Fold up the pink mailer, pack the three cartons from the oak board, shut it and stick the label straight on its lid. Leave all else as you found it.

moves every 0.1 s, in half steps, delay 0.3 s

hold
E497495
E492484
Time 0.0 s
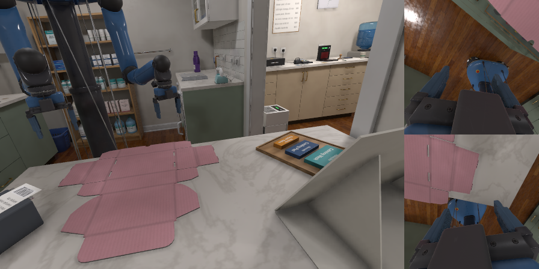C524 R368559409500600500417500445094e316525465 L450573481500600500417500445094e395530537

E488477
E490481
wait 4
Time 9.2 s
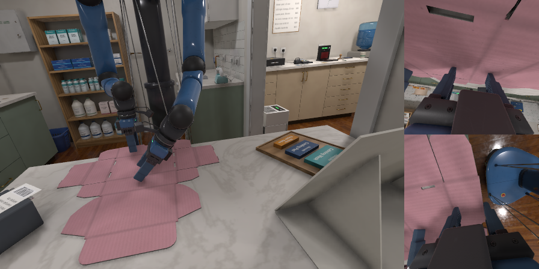C524 R419591433501600492483508598051e376530505 L437591389433573488517500402066e485521470

R508462463
R509466459
R510470453
R509476447
R510486443
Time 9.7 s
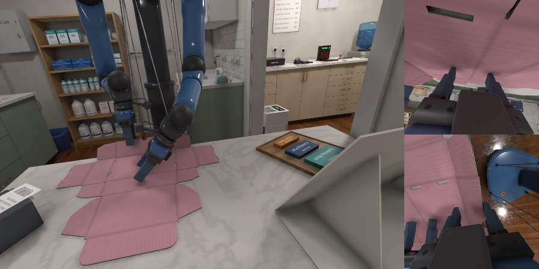C524 R420581428501600493483507598051e379531501 L437591389433573488517500402066e485521470

R510496443
R510504443
R509512449
R508520453
R505524458
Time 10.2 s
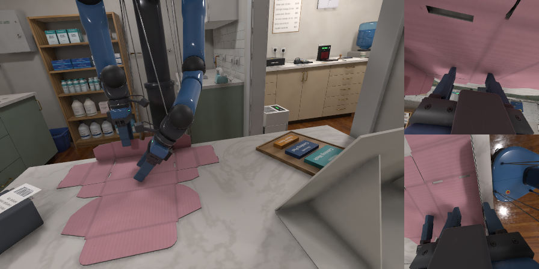C524 R423577414501600492483508598050e386531488 L437591389433573488517500402066e485521470

R503526468
R501518482
hold
hold
hold
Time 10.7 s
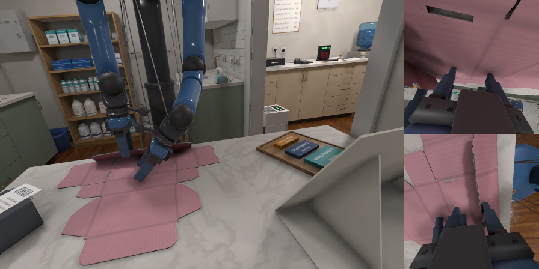C524 R424581405501600492483508598050e389530481 L437591389433573488517500402066e485521470

hold
R498502500
R496490513
R493478531
R493478543
R492482547
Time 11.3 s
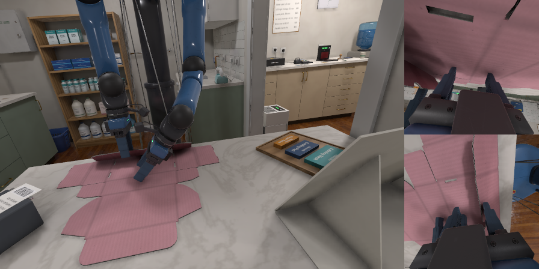C524 R424581406502600492484508598050e389530481 L437591389433573488517500402066e485521470

R492492549
R492500545
R495502528
hold
hold
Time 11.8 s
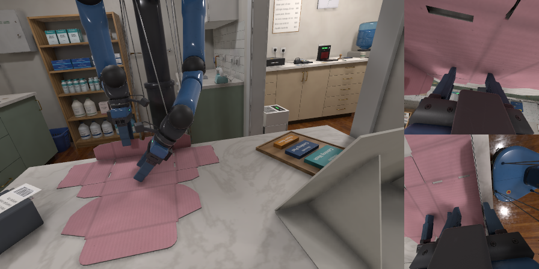C524 R422576418501600491484509598050e385531491 L437591389433573488517500402066e485521470

hold
hold
R499502496
R499504496
hold
R501502496
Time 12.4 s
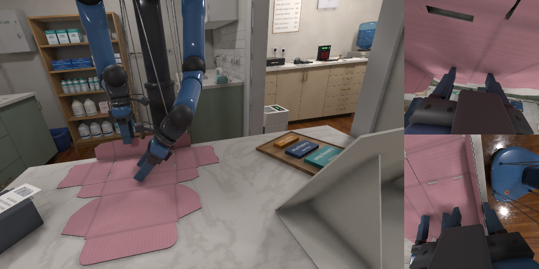C524 R421576421501600491484509598050e383531495 L437591389433573488517500402066e485521470

hold
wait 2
R497492508500500500506 L499482506500502498490
R489484516 L499442508501502496500
R473484518495502503500 L501398504499500494500
R458488511491502507500 L515390521500500488500
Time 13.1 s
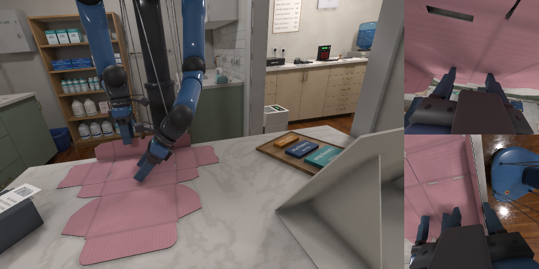C524 R421576421501600491484509598050e383531495 L437589390433574489517500401066e485522472

R445490503490502509500 L543434560497498467500
R438494496488502508500 L571484595497494447500
R434498493488502510500 L587506608496492439500
R437498491488502510500 L593508609494494436500
R445496491490502509500 L591508609497494435500
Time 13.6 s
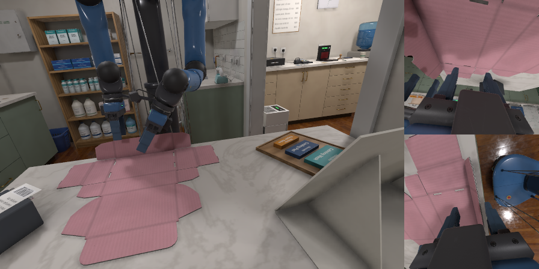C524 R411573423497599485484514598056e380531501 L444570398449585486518495402056e486526482

R451496492490500509500 L588506604496492437500
R459498493491500507500 L576504590497494445500
R468500497495502505500 L561502571497494457500
R484500497497502504500 L534500538498496475500
R496500497 L512500512
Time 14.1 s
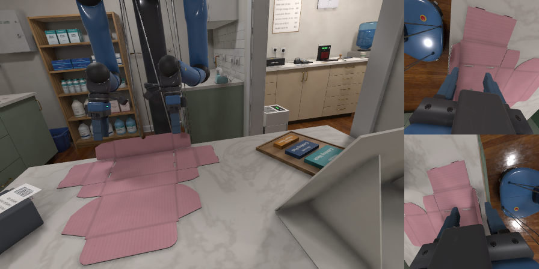C524 R395572421489596476484523596056e378530510 L468572427506598480517479404056e489531511

hold
hold
hold
hold
R499498504
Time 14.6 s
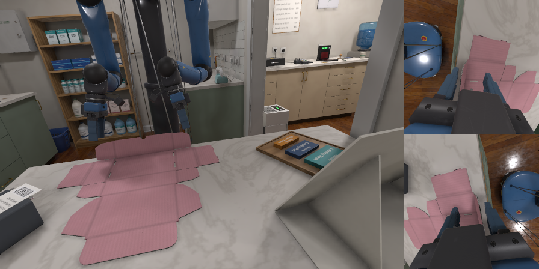C524 R392572420487596474484524596056e379529512 L474572434521596479516476404056e493531519

R499498506
hold
hold
R499526496500498500500 L498524500502498500500
R497550491502496500500 L496548499
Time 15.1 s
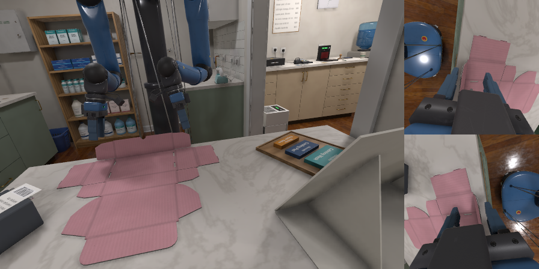C524 R392572421487596474484524596056e378529512 L474572434521596479516476404056e493531519

R497552491 L496550499502498500500
R499542492502498500500 L498542502502498500500
R499524496 L498524500
hold
hold
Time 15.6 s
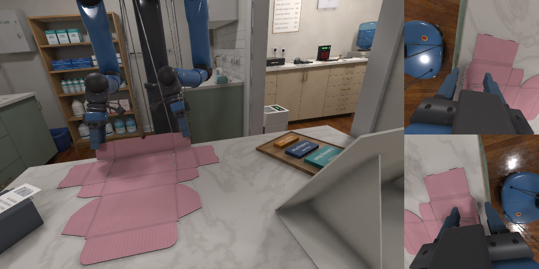C524 R391581419487596475483523596056e379529512 L473581434521596481518477404056e493531519

hold
hold
R500500500500500500460 L500500500500500500460
R500500500500500500460 L500500500500500500460
R500500500500500500460 L500500500500500500460
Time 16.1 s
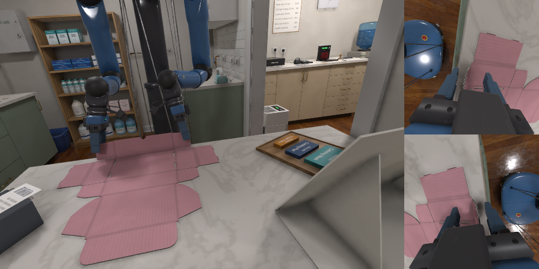C524 R391583419487596475482522596056e379530511 L473583434521596481518477404056e493531518

hold
R500498500500500500460 L500500502500500500460
R500498500500500500461 L500500502500500500470
hold
hold
hold
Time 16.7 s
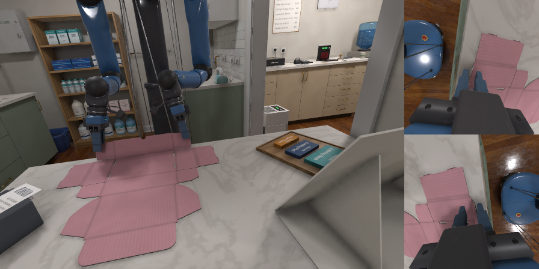C524 R391583419487596475482522596018e379529511 L473583434521596481518477404016e493531519

hold
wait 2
R502502498502496502500 L502502498504504501500
R515500484507472507500 L511500484511528496500
R528498468514446513500 L518498465517554493500
R540500456516424515500 L518500450520576491500
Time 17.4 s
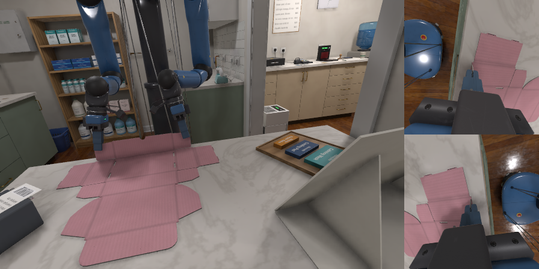C524 R391583419487596475482523596002e379529511 L473583434521596481518477404002e493531519

R551502450516408515500 L512502441520594491500
R561504453514400513500 L504504442517602493500
R565506460511398510500 L495506446515604494500
R569506473507398505500 L487506455509604495500
R572504482504398503500 L482506464505604497500
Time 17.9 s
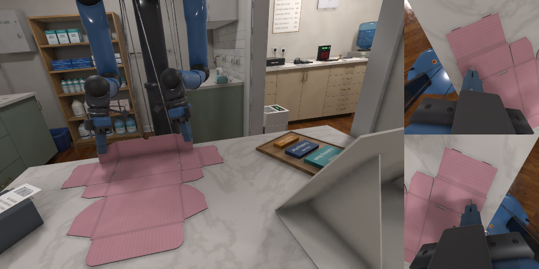C524 R402582408491598480419505558002e383531495 L477582421515598484445495417002e489531508

R572504494502396502500 L476504476501606496500
R572504504500396502500 L474504486498606498500
R567504513498398500500 L475504494498604498500
R561504520500398500500 L475504504498604498500
R556504528500398502500 L480504513498604498500
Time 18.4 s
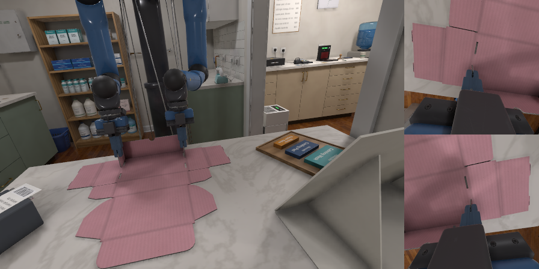C524 R421582404506598483407499464002e386531488 L471582413499598482400500502002e488531502

R547504532500400502500 L486504520498600498500
R537504531500414502500 L496504522498588498500
R528504527500430502500 L503504521500572498500
R515504517500458500500 L504504513500542500500
L503504505500518500500
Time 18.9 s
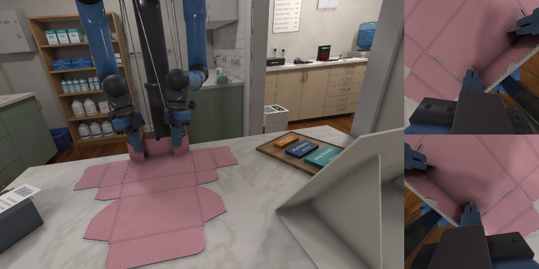C524 R435582412517598493472498404002e388531486 L466582417486598488442502581002e488531502

hold
hold
hold
R497504483502530500530 L513504486502470500530
R491504466504568501500 L523504471504432501500
R483504459502588500500 L534504467502412500500
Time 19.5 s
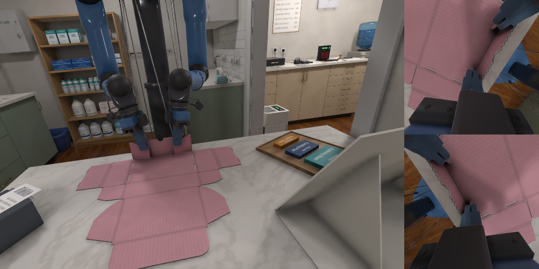C524 R437582414518598496488498401002e388531485 L466582418484598491456501590002e488531503

R474502459500596500500 L539504470500404500500
R469500466500596500500 L540500478500404500500
R464498474500592500500 L541498485500408500500
R469498468500580500500 L538498480500422500500
R477500456500562500500 L536500466500440500500
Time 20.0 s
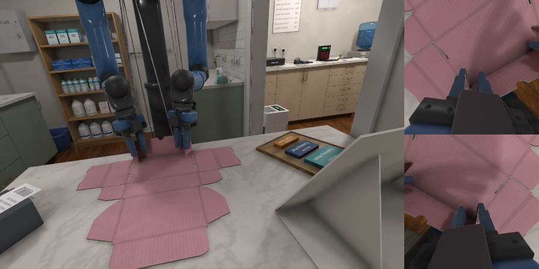C524 R433583405513599488432500427032e389531483 L473583412492599485411500546032e488531500

R479504430504534499500 L542504440504466503500
R477508409511510496500 L552508421509490508500
R468510401517500493500 L563510417514500513500
R461512406520498491500 L569512424516502513500
R461510420517498493500 L563510438514502513500
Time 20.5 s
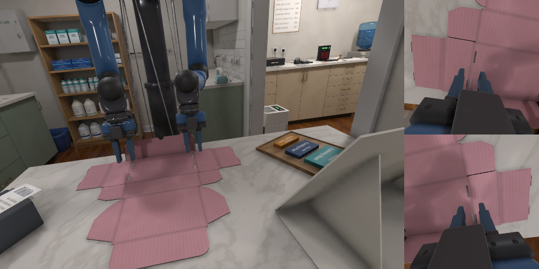C524 R425583393504599485401501483032e391529475 L484583403501599484401499484032e488529492

R466506437513498494500 L553506452511502510500
R479500466 L530500477505500505500
L509498495
R499498504500500500500
hold
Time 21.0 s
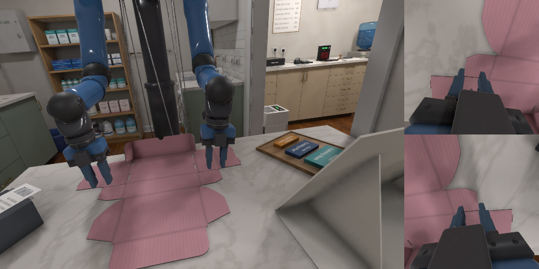C524 R416586369511599501402511483032e393518447 L501586383490599498402489484032e496518464

L498500502500500500500
hold
hold
R500500498
hold
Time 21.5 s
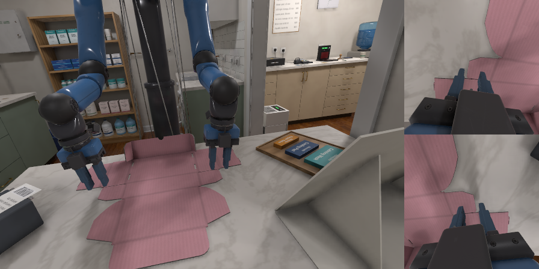C524 R415586368511599502402511483032e393516445 L502586383489599498402489483032e497517462

hold
R500500500
hold
hold
R504516501 L500516500
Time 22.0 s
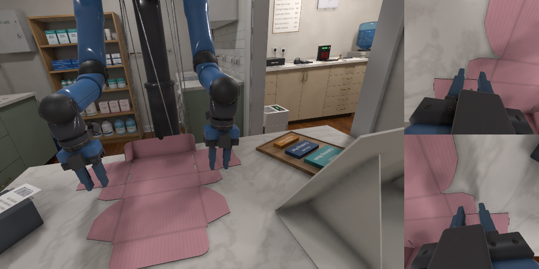C524 R415586368511599502402511483032e393516444 L502586383489599498402489483032e497517462

R508530503 L498532500
R508532501 L498534500
R506530501 L498528500
R504518503 L498516500
L498508500
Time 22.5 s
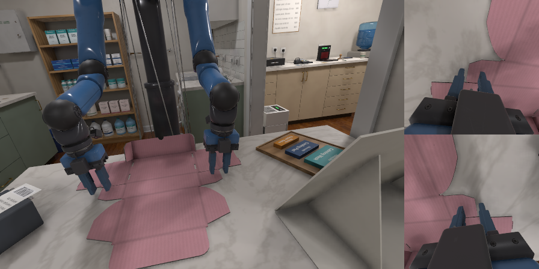C524 R416591368511599502402511483032e394516444 L502591383489599498402489483032e497516462

hold
hold
R514504502 L488506498
R523502506 L478504496
R520498503 L478500496
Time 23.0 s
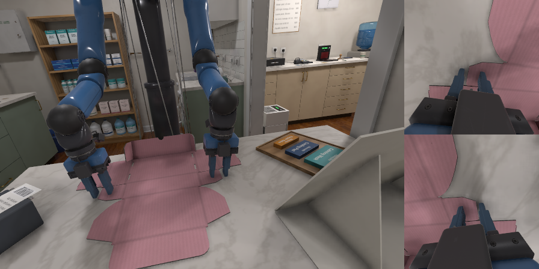C524 R417593368511599501402511483032e394515442 L502593383490599498402490483032e497515460

R512490502 L484490497
R518464503 L480466497
R521448506 L478448496
R499478504 L500478502
R472522497 L525522508
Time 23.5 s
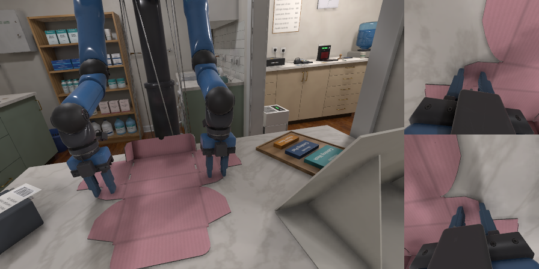C524 R419590368509600502402509484034e395516444 L499590382491600499402491483034e496516461

R473540493 L526540504
R495538495 L509538497
R514522502 L487522496
R527502507 L472502495
R523498506 L476500498500500502500
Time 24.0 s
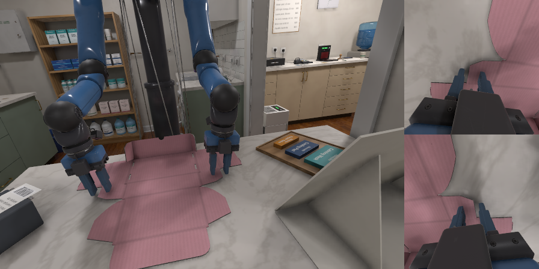C524 R416592368511599502402511483032e394515443 L502592383489599498402489483032e497516461

R512492500 L488494498
R512482500 L486484498
R513474504 L484474497
R519468507 L480466499
R523466506 L476464498
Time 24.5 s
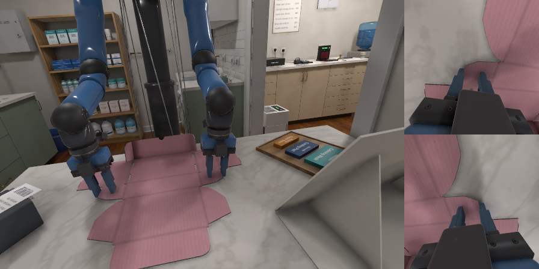C524 R419591368509600502402510483033e395515443 L500592382490600498402490483033e496516461

R529466507 L470466497
R535468508 L466468496
R539470507502498490500 L461470493498500510500
R540468505503500484500 L459470493497500516500
R543474507503500482500 L455476492497500518500
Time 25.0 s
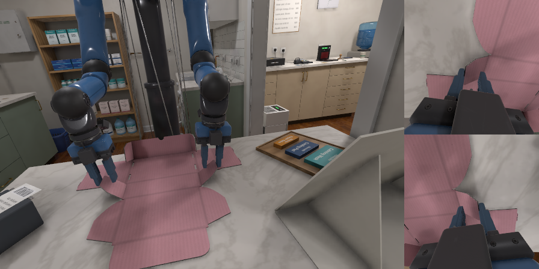C524 R423583369510600502402510483032e396516445 L495582382490600498402490483032e495516462

R547482510503500482500 L452482494497500520500
R547492510503500482500 L453490492497500520500
R547500508503500480500 L453500492497500518500
R545508508503500482500 L457510493497500516500
R539516507503500484500 L461518493497500516500
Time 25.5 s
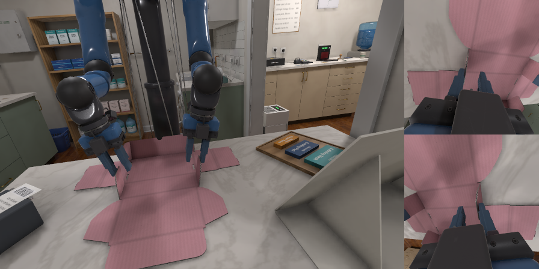C524 R435576371524597504404524483032e398516445 L483576380476597496404475484032e493517462

R534528506503500484500 L464528494497500516500
R528540505502500488500 L472538495498500512500
R519546505501500494500 L480546497499500508500
R512544504 L488546498
R506528501 L496528501
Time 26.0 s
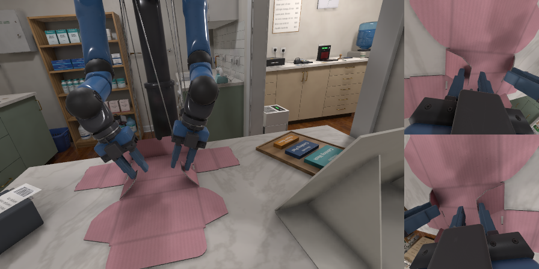C524 R446581373538592507409539484032e399515445 L472582378462592494409461484032e492516461

L500508500
hold
hold
hold
hold
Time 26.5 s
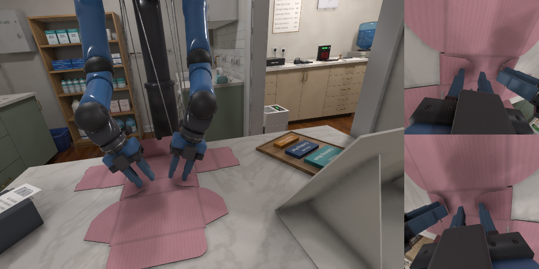C524 R448589374540592507410540484032e401514442 L470589377460591493410459485032e491514458

hold
R498498502 L502498500
R488478500 L512478502
R476458496 L524456504500500498500
R464454494498500510500 L535454508502500488500
R454464494497500520500 L543464509503500480500
R450482496499500528500 L548480506506500475500
R451496500502498535500 L548500502509500469500
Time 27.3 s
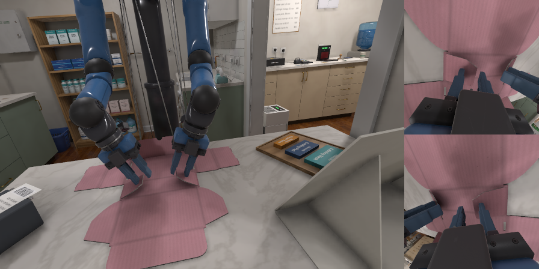C524 R446584373540592507410540484032e399515444 L473584378460592493410460484032e492516460

R458498507509496542500 L539510494515502462500
R467498515514498547500 L530512491519502459500
R484498511511498532500 L517506493513502472500
hold
L500498502500500498500
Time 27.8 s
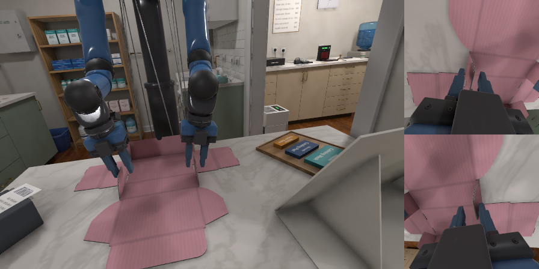C524 R433579373512599509402513483032e400514443 L485580379486599501402486483032e491514458

hold
hold
hold
L500500498500500500468
hold
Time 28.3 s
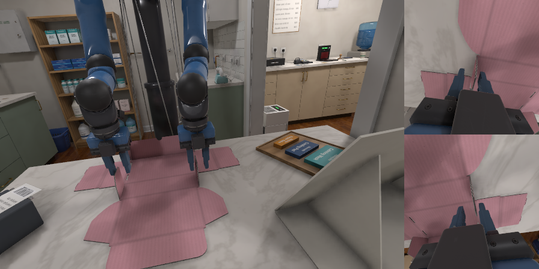C524 R431579375498599514401500483032e404512441 L487581378499600507401500483032e489510453

L500500500
hold
hold
hold
hold
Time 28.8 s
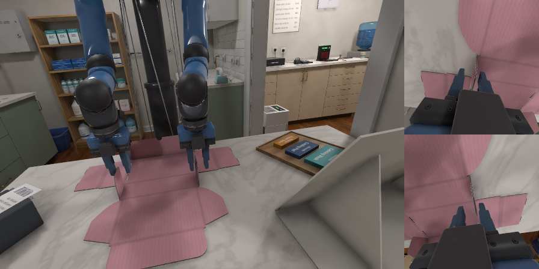C524 R431579374498599514401500483032e404512441 L487581377499600507401500483031e489510453

hold
hold
hold
L499498504492500499500
L498494510478500496500
L497490518463500494500
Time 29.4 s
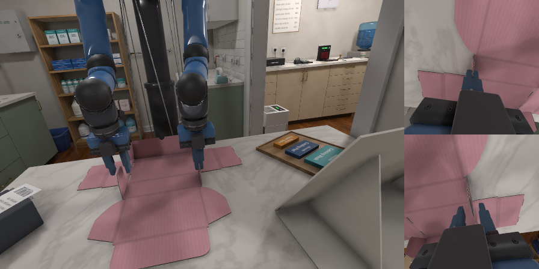C524 R431579375498599514401500483032e404512441 L487581378499600507401500483002e489510453

L496488526451500492500
R500498502 L495490532445500491500
L494494534439500490500
L495496532439500490500
L495500528447500491500
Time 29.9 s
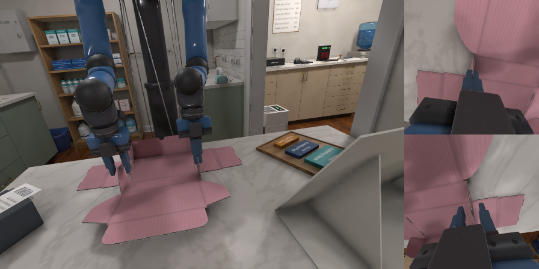C524 R431579375498599514401500483032e404512441 L486578383505596471401500483002e488526480

L497502520463500494500
L496502510482500497500
hold
hold
hold
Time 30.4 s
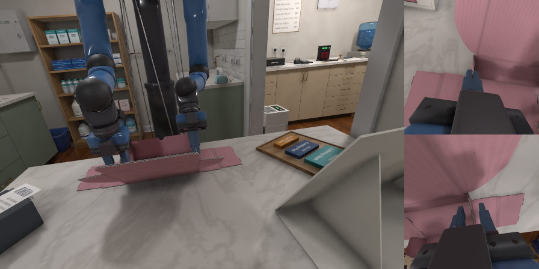C524 R431579375498599514401500483032e404512441 L485577389511576436402500483002e489531505

R500500500500500500468
hold
hold
hold
hold
hold
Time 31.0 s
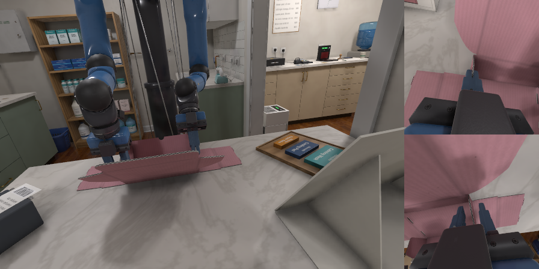C524 R431579375498599514401500483032e404512441 L485577389511576436402500482002e489531506

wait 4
L500502498498500500540
L500502498498500500540
L500502498498500500540
L500502498500500500540
L500500498500500500535
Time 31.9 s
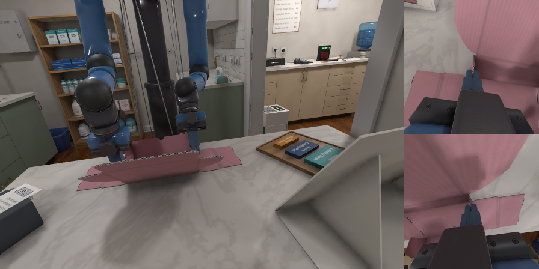C524 R431579375498599513402500482002e404512441 L485577389511576436402500483002e489531506

hold
hold
hold
R499500504492500499500 L497502516502500500500
R498500510478500496500 L492510545512500502500
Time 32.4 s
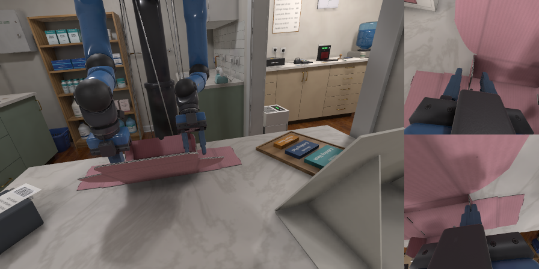C524 R431579375497599514402500483002e404511440 L485578389511576436402500483042e489531506

R497500518461500493500 L488516569518500503500
R495500528449500491500 L484520581520500503500
R494504534441500490500 L487528567516500503500
R494508534439500490500 L494540536
R495512530441500490500 L500542502
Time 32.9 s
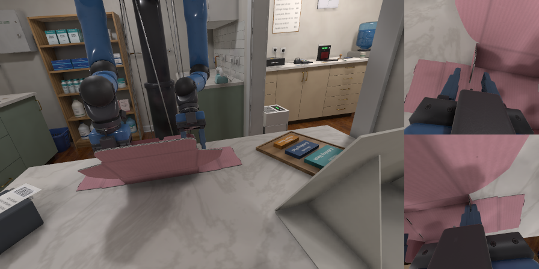C524 R430579377501600494402500483002e398523459 L483580400510582443402500483048e490531514

R494514523447500491500 L505532472502500500500
R497512518459500491500 L507524461
R498508510 L506524466
R500504502496498499500 L505526481
L503520494
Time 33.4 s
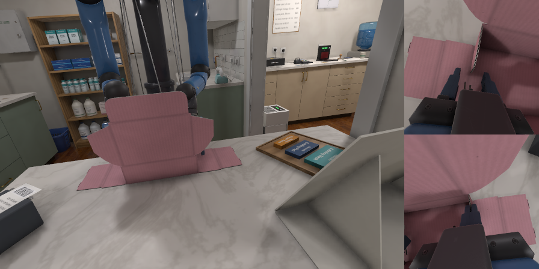C524 R429580385509582443401500483002e385531491 L483589403509585447402500483048e490531511

hold
L502514502498500500500
hold
hold
L502514502498500500460
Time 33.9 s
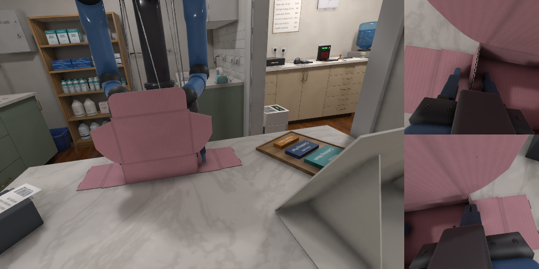C524 R429581386511578439402500483002e385531492 L483591399509585449401500483048e489531507

L501514504498500500460
L501514504498500500460
hold
L499516504498500500460
L501514504498500500471
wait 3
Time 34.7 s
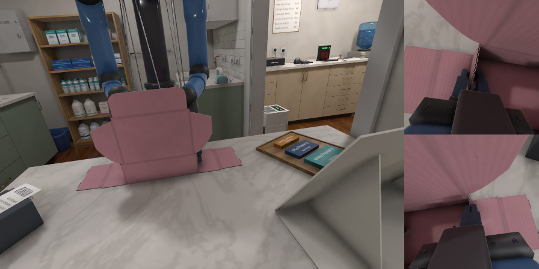C524 R429581386511578439402500483002e384531492 L483591399509585449402500483015e489531507

hold
hold
hold
R500502500502500500540
R500502500502500500540
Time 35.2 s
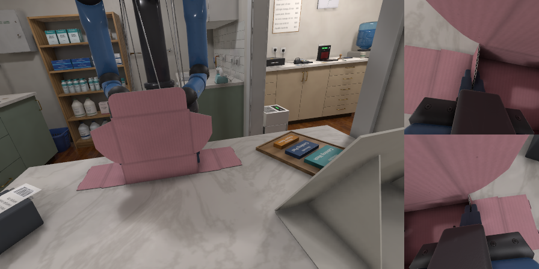C524 R429581386511578439402500483002e384531492 L483591399509585448402499483007e489531507

R500502500502500500540
R500502500502500500540
R502502498502500500540
R502500498500500500535
hold
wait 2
